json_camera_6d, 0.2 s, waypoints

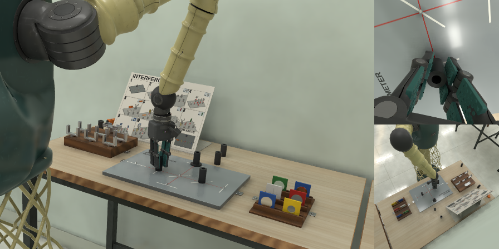R -99 130 1509, -8 96 28, -85 8 -53, 21. Base. Camera 590, 9 -96 -28
{"arm": {"position": [-0.099, 0.130, 1.509], "rotation": [0.526, 0.278, -0.804, -0.847, 0.082, -0.525], "gripper": 0.021}, "base": [0.000, 0.000, 0.000]}

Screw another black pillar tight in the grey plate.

{"arm": {"position": [-0.100, 0.130, 1.509], "rotation": [0.518, 0.280, -0.808, -0.851, 0.078, -0.519], "gripper": 0.000}, "base": [0.000, 0.000, 0.000]}
